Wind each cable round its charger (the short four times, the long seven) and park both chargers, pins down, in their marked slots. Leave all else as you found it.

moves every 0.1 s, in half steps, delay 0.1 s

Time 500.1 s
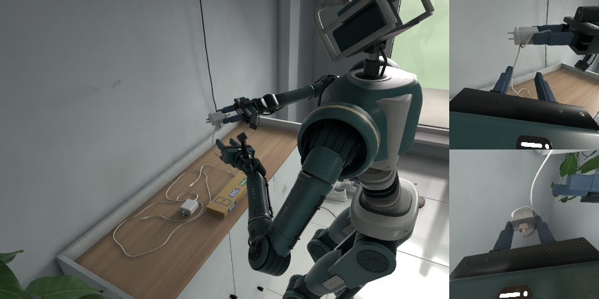C530 R486623529410500457541529413045e606622581 L488643514456500590586531542046e516656389

L435498562484500533500
L453500563491500515500
L469500554
L482500539498500500462
L497500522500500500500
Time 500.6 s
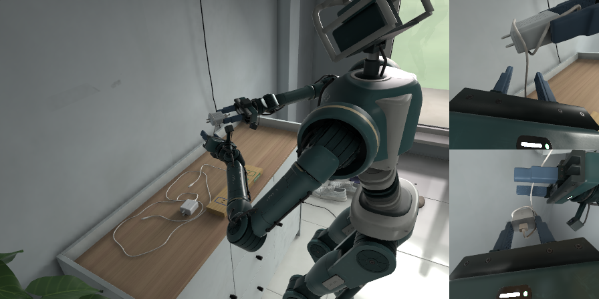C530 R487623529410500457541529413045e606622581 L473643529456500590576553537045e503650404

L509500510e511510511
L514500505
L518500507
L514502507
R500500500496500498500 L512502505
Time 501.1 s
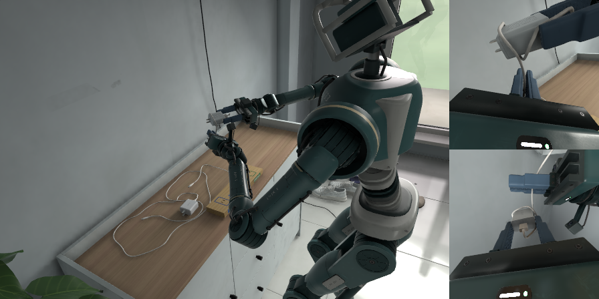C530 R487623529410500457541529413045e606622581 L477643532457500590576553537007e504652408

R500498500475498489500 L508500504
R500498500449496477500
R500500500424498464500
R500500500407500453500
R500498498401500450500
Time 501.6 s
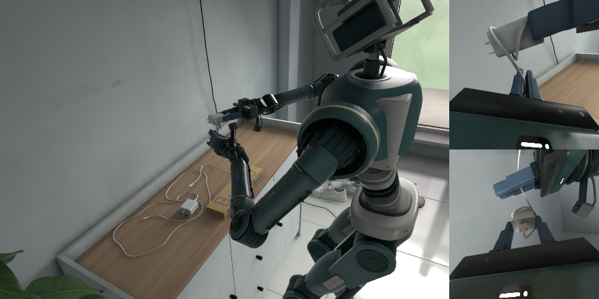C530 R486623529410500456543480412045e606621581 L478643533456500590576553537007e505652408

R500498500399500450500
R500500500399500452500
R500500500397500450500
R500498498399500452500
R500498500399500450500
